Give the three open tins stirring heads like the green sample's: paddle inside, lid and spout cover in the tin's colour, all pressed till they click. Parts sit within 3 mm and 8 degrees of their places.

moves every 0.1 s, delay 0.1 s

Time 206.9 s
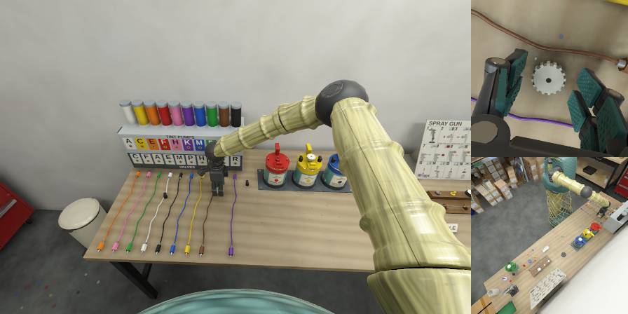C543 R478698406500600500503500600058e563565364

hold
R499502499
R499500499500501500460
R500500499500501500460
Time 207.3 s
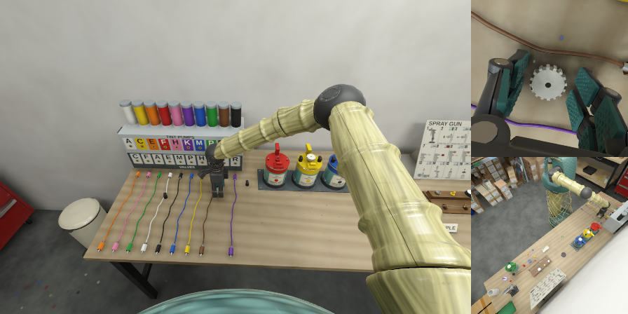C543 R478700406500600500503500600053e563568365

R500500500500500500460
R500500500500500500490
R500500500500500500490
R500500500500500500490
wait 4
R500486500500502500500
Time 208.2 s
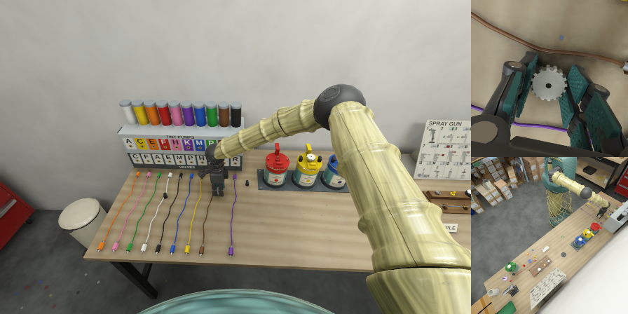C543 R478700406500600500504500600038e562568365

R500471500500505500500
R502454501500511500500e510468495
R504444500500517500500e514463493
R509439502500521500500e517457490
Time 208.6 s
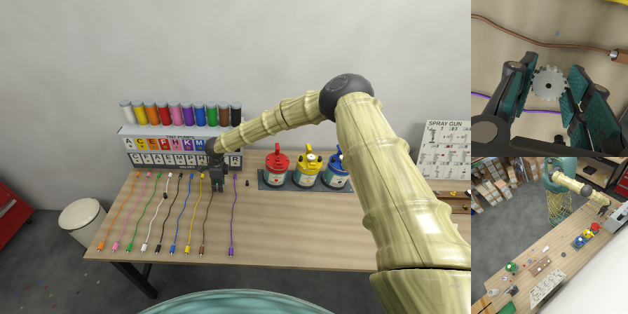C543 R479686406500600500516500599038e567554363

R515438504499524500500e518457488
R523441507499526500500e523458485
R530445509499527499500e526463484
R541453512499527499500e531468483
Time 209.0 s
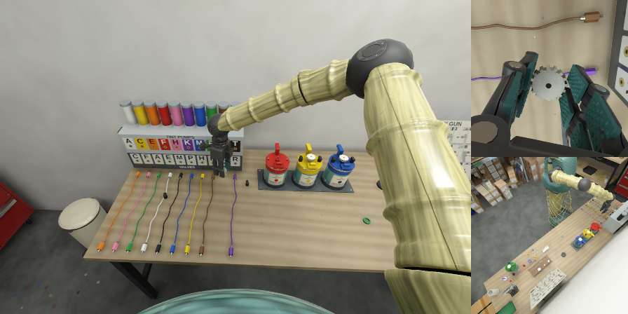C543 R485663407499600501546500589038e573540358

R549463515500528500500e534473482
R552476516500527500500e535481483
R552488515499525500500e530490487
R549496514499522499500e526494489
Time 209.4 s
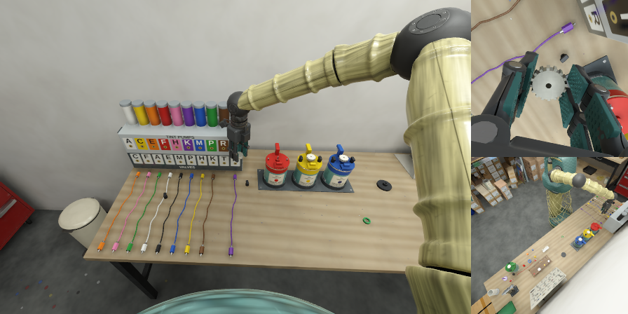C543 R507647414499600500580500560038e591528350

R547500514500520499500e523497490
R551504515500522499500e524500490
R556506517500523500500e526503491
R556512517500522500500e525506492
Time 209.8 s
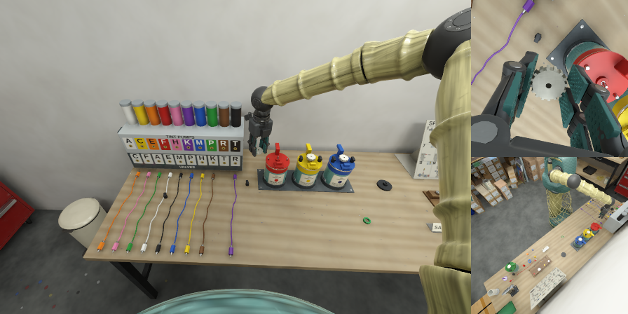C543 R526646420500600500594500535038e599527346

R549519514500519499500e519510496
R532522509500514499500
R515520504501509499500
R504513501
